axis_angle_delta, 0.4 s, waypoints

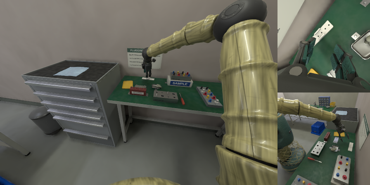R 952 -277 104, 43 -17 -89, -90 -8 -43, 56. Base. Camera 137 -19 467, 80 -17 -57, -21 -98 0

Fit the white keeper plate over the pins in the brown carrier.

position: 6.0 -2.8 -4.7; rotation: 0.45 0.55 -0.71 28.1
base: 0.0 0.0 0.0
